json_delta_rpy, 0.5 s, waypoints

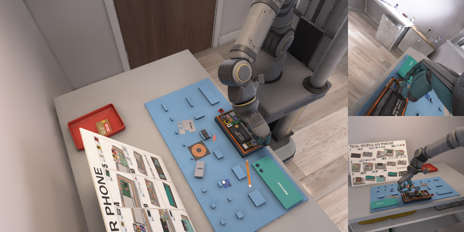R 340 285 878, -12 0 -99, 0 100 0, 0, tips 15 31 91, 15 47 92, 6 38 53. Base. Camera 684 509 1490, -23 -54 -81, -89 45 -4

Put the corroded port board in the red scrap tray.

{"arm": {"position": {"x": 142.4, "y": -126.8, "z": 5.7}, "rotation": {"roll": 4.4, "pitch": 0.0, "yaw": -31.9}, "thumb": {"thumb_x": 0.8, "thumb_y": 6.7, "thumb_z": -3.6}, "index": {"index_x": 1.0, "index_y": -6.7, "index_z": -3.9}, "middle": {"middle_x": 0.0, "middle_y": 0.1, "middle_z": 0.0}}, "base": {"forward": 0.1, "left": -0.1, "turn_left": 0.0}}
